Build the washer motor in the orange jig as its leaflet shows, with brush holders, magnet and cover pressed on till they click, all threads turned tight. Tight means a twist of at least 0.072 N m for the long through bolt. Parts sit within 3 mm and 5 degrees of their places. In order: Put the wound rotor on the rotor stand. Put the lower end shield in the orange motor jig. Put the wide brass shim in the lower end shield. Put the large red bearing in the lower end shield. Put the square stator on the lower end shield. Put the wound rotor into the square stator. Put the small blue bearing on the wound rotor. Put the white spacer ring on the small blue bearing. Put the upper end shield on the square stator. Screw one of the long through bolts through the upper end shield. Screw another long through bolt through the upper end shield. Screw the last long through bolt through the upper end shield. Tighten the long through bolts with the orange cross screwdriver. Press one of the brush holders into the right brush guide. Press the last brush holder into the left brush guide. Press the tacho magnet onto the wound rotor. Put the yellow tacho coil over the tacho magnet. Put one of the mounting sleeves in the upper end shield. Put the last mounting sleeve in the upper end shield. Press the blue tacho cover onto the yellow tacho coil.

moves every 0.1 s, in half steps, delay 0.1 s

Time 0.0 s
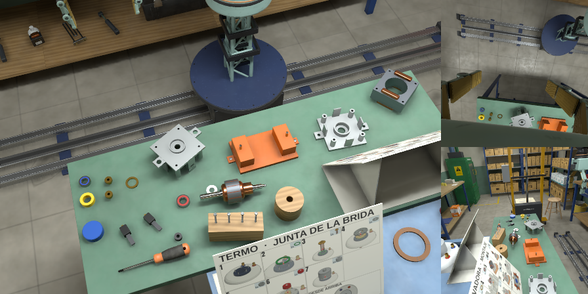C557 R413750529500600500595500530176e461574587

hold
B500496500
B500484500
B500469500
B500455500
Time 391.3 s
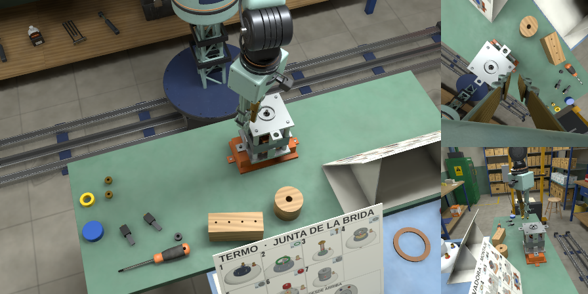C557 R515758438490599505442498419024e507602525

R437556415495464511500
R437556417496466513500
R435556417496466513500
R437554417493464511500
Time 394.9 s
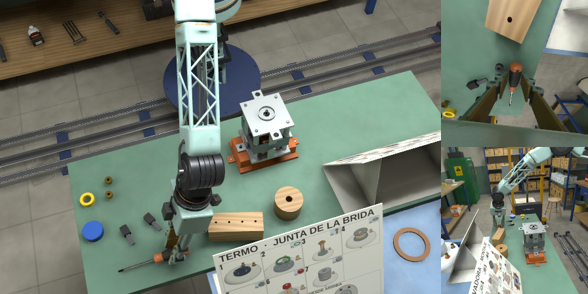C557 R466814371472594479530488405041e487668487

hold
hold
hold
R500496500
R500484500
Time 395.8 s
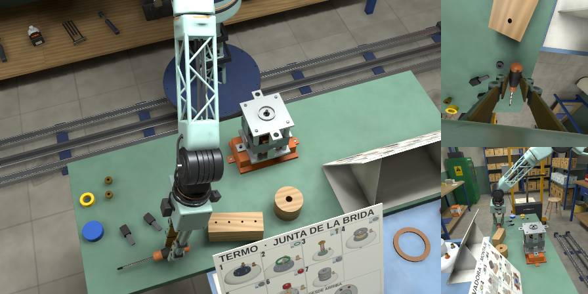C557 R466807372474594479529487405033e487662488

R534410548513510472500
R541414557514512464500
R544420561513512462500
R544426561513510460500
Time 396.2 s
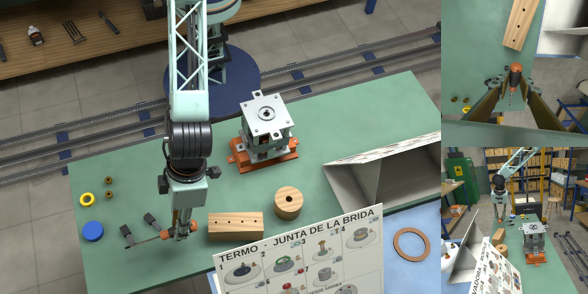C557 R474788383491598485520487403033e482641497

R546430561513510460500
R546432561513510458500
R546434563511510458500
R546432563511510456500
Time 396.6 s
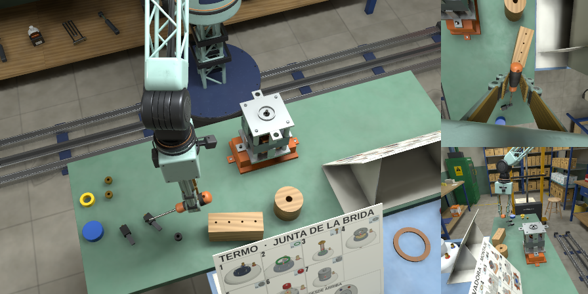C557 R482775394511599490511489401033e477630503

R546432561509510457500
R546432561509510457500
R546432563507510459500
R546430563507508459500
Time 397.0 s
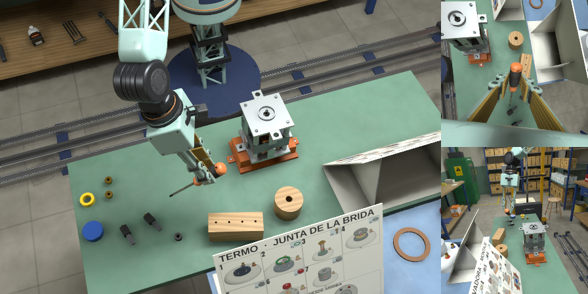C557 R492762406536593492500492400033e471618511

R548430563505508457500
R548432561505508457500
R546432563503508457500
R546430563501506458500
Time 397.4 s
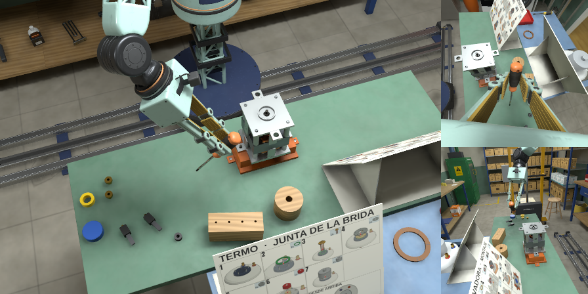C557 R501748419559580490491495401033e466607520

R544430563501506458500
R546434561501506458500
R546438559499506458500
R541448555497506460500
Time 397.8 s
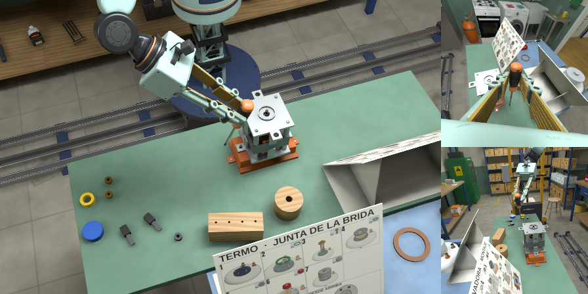C557 R511734432577562485483497402033e462599528

R536460550496504464500
R531480540497502472500
R522500530499500478500
R512516517
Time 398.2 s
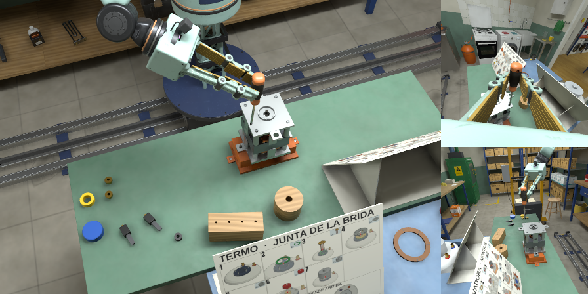C557 R518725443588543479477498403033e460596531

R502520504
R500514500500498498500
R500506500
hold
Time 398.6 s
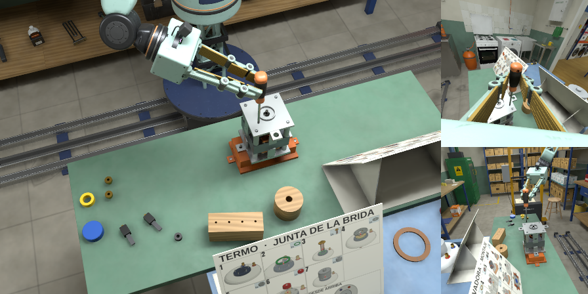C557 R520728445590538480478500402033e458600528

hold
R497502494500504502500
R495506489500506502500
R496508486500506502500
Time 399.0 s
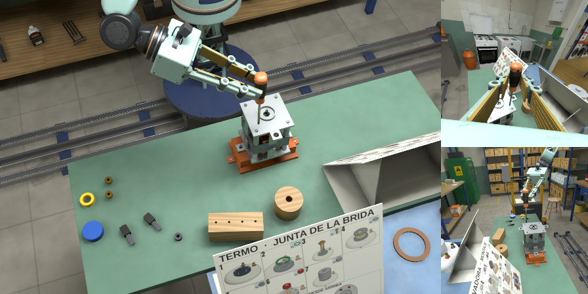C557 R520729444590538479477500403033e458600528

R497506488500506502500
R499504492
R498500498
hold
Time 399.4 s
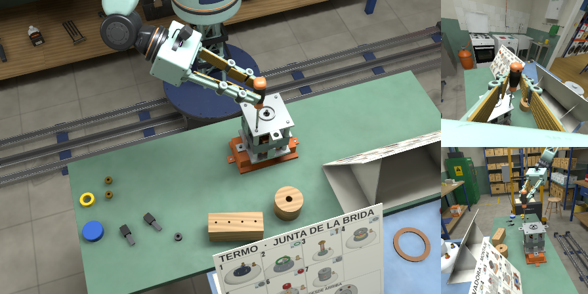C557 R519730442589539475473500404033e458600528

hold
R502500498
hold
hold
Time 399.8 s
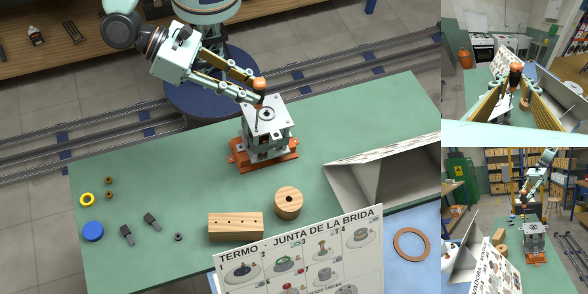C557 R519730442589539475473500404033e458600528

R500498500
hold
hold
R500504500
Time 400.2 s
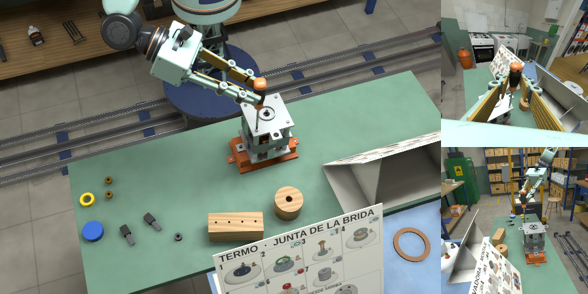C557 R519730442589539475473500404033e459600528

R500508500
R500510500
R500508500
R500508500
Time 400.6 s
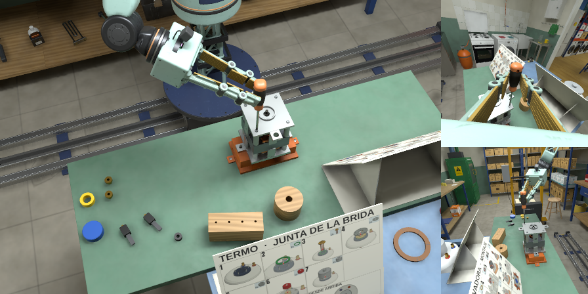C557 R519732442589539475473500404033e458601527

R500508500
hold
hold
hold
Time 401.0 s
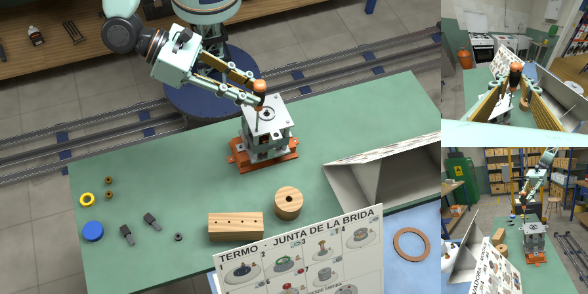C557 R519732442589538475473500404033e458601527

R502508500500506502500
R502508502500512502500
R502508502500516502500
R502508502502516502500
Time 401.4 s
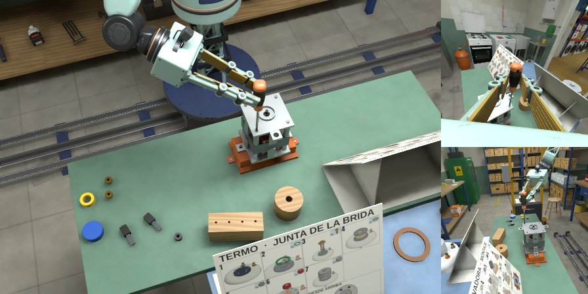C557 R519732442588538471469499405033e458600528

R502506500502514502500
R502506502502516502500
R502506502502518502500
R502506502502518502500
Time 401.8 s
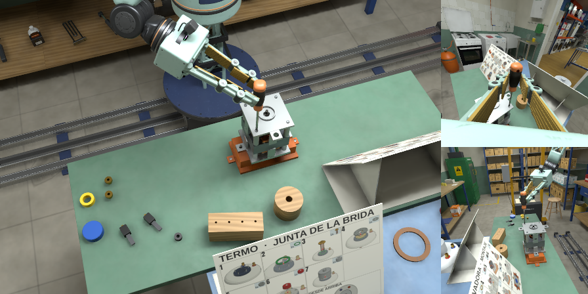C557 R519732442583538458455498411033e461595532

R504506501504516501500
R504506501504516501500
R504506501504516501500
R502506502504518500500
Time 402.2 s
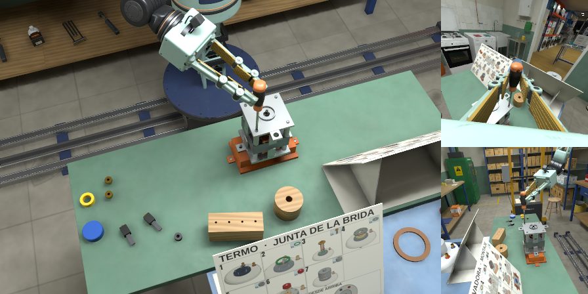C557 R520732443577538449445498416033e464593534

R502506502506518499500
R504506501506518499500
R504506501504518500500
R504506501504518500500
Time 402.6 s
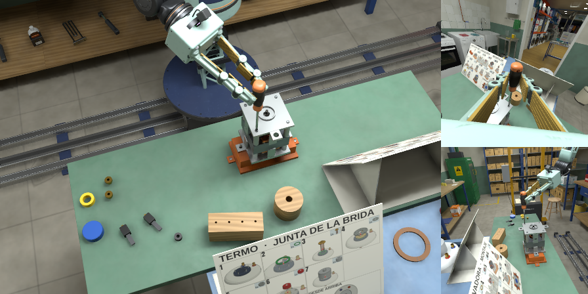C557 R520732443569538439434498425033e468590537

R504506501504518500500
R504506501506518499500
R502506502504516500500
R502504502504514498500
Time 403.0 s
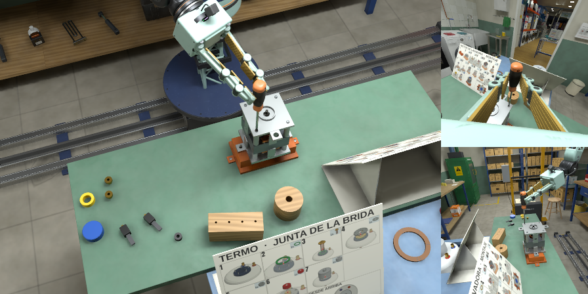C557 R520732444561538431425498434033e473587539

R504496500504504500500
R502488500504494500500
R502482502502492498500
R505482505500492498500
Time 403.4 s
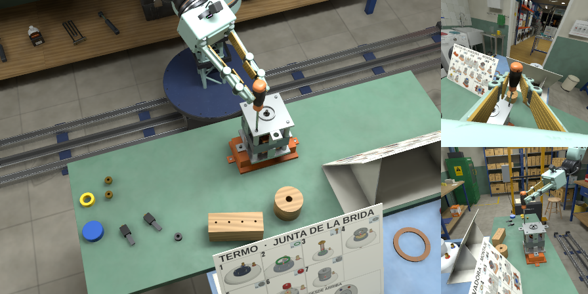C557 R521731444558539429423499436033e475586541

R511488511
R514494512
R509498511
hold
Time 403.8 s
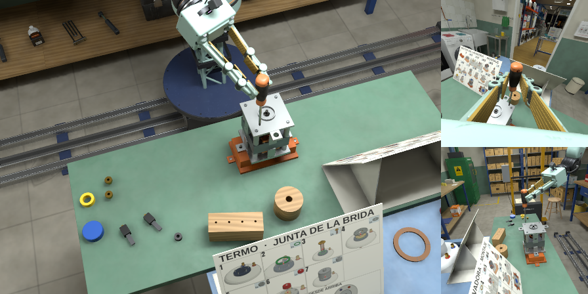C557 R523728446561539431425499434033e475584543

hold
hold
R504492500498494500500
R508488501498488500500
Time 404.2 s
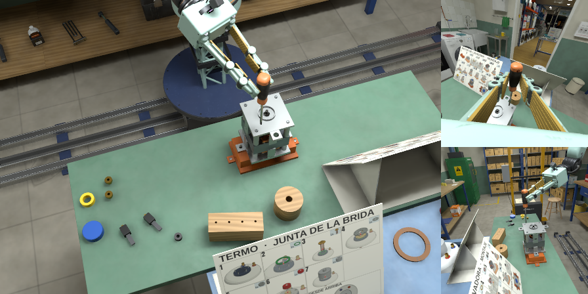C557 R523729446561539431425499434033e475584543

R512488503500478500500
R516492502502470498500
R520496502500462498500
R520500502500458498500
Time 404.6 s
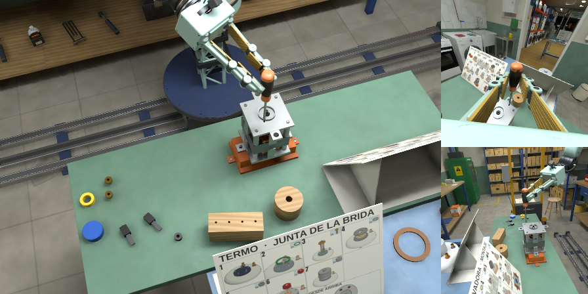C557 R526726447571539442437499423033e471585541

R521500504500458498500
R521500505500458498500
R523500505500460498500
R523500503500460498500
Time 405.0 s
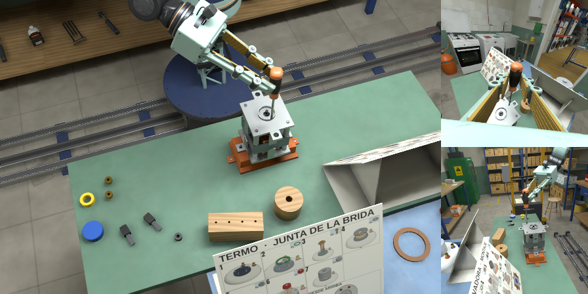C557 R530726448585539465462499408033e467592535

R523500503500458498500
R521500504498458498500
R521500504498460498500
R523498503500462496500
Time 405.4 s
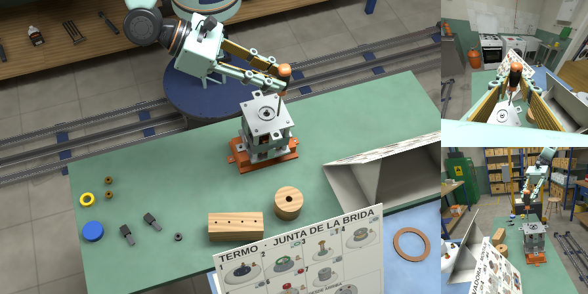C557 R534726448591540491491499400033e468600526

R523500503500464496500
R521500504500466498500
R517502504500472498500
R512506503500480498500
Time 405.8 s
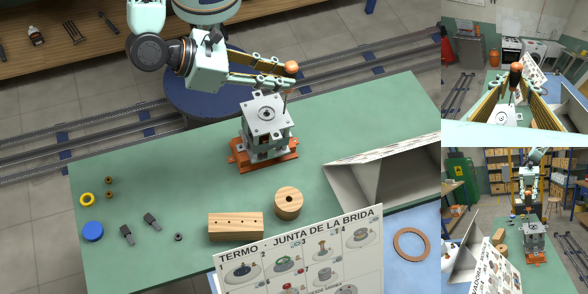C557 R538726449591539512514499401033e470607520

R508510501500488496500
R502514500
R500512500
hold
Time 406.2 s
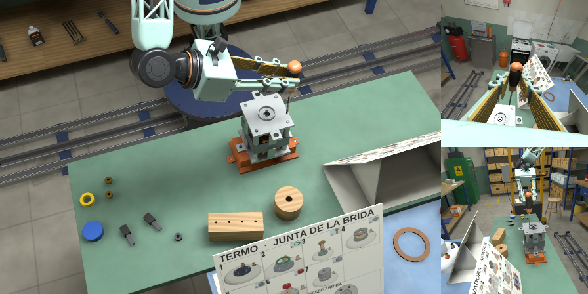C557 R540728449590539522524499403033e472613515

hold
hold
R503504492500498502500
R504508485498498502500
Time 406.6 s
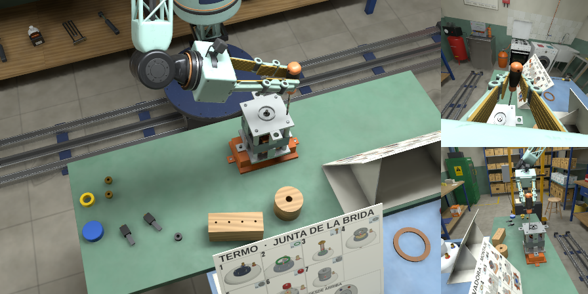C557 R540729449590538522524499403033e472613515

R504510483
R503508488
hold
hold
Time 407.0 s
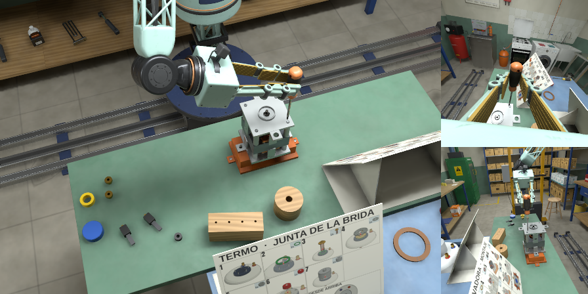C557 R541730447589539523525499403033e473615513

R500500500
hold
hold
hold
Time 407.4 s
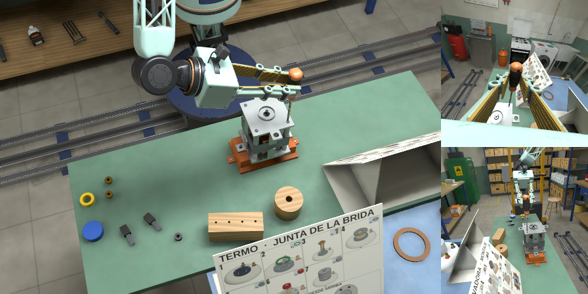C557 R541731446589539522525498403033e473615513

R502502498
hold
hold
hold
R500502500
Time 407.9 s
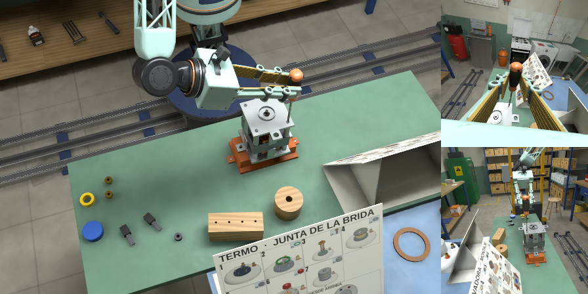C557 R541731446589539522525499403033e473616512

R500504500
R500506500
R500506500
R500508500498500500500
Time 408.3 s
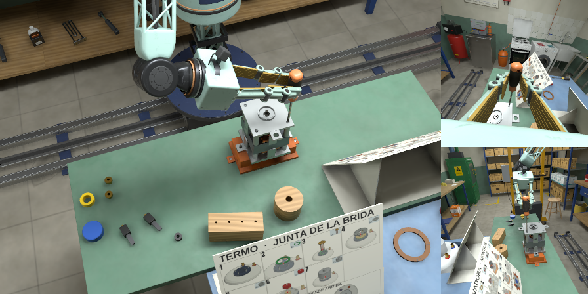C557 R541732446589539522525499403033e473616512

R500506500
hold
hold
R500508500498506500500
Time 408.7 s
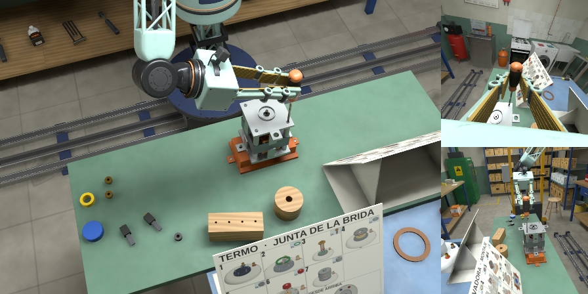C557 R541732446589539522525498403033e473617512

R500508502498512500500
R500508502498516500500
R500506502498516502500
R500506500500516502500
